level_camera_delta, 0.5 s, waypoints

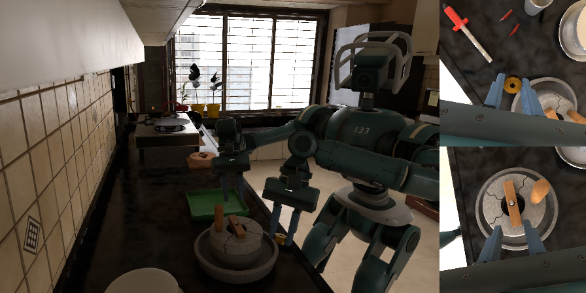R 46 387 797, 10 89 -44, -98 0 -22, 35. L 139 369 567, -20 95 -23, -86 -6 50, 27. Base. Camera 552, 0 28 96, 100 -1 0

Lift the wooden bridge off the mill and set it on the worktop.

R501506469499499501500 L532497438488544502473 B500500500
